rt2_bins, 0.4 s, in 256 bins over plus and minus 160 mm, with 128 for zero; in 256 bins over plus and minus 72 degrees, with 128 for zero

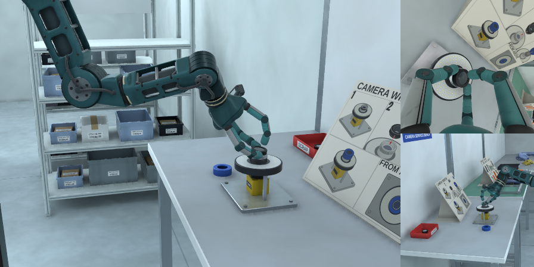R 589 -65 133, 69 -16 -71, 14 -93 35, 31, tips 0 -29 152, 9 5 146, -28 16 153. Base. Camera 264 -1088 481, 16 94 -29, 99 -17 0

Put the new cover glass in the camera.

0 128 129 138 128 128 128 146 128 118 128 145 138 132 118 133 128 128 128 128
